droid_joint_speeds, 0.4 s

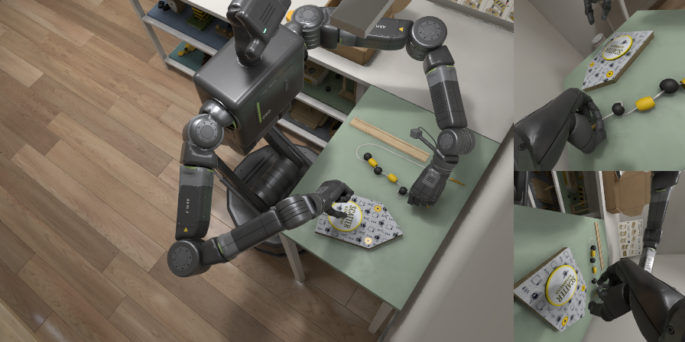R joints 58 55 -50 125 92 -59 -70, 416 -97 121, 55 27 -79, -45 89 0, 22, tips 15 21 124, 15 73 125, 6 43 74, -10 40 66, -21 39 60. L joints 92 32 -102 76 122 -52 -58, 541 88 19, 0 0 -100, -4 100 0, 0, tips 18 -39 107, 19 -51 108, 6 -43 69, -10 -40 61, -21 -40 55. Torso joints 231. Base. Camera 674 -471 1283, -40 23 -89, 73 66 -16

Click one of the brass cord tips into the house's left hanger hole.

[-0.01, 0.00, 0.00, 0.00, 0.00, 0.00, -0.01, 0.77, 0.000, 0.000, 0.000, 0.000, 0.000, 0.000, 0.000, 0.000, 0.000, 0.000, 0.000, 0.000, 0.000, 0.000, 0.000, 0.32, -0.01, -0.06, 0.31, -0.03, 0.05, 0.49, 1.00, 0.000, 0.000, 0.000, 0.000, 0.000, 0.000, 0.000, 0.000, -0.011, 0.000, -0.001, -0.006, -0.002, -0.001, -0.007, 0.002, 0.000, 0.000, 0.000]
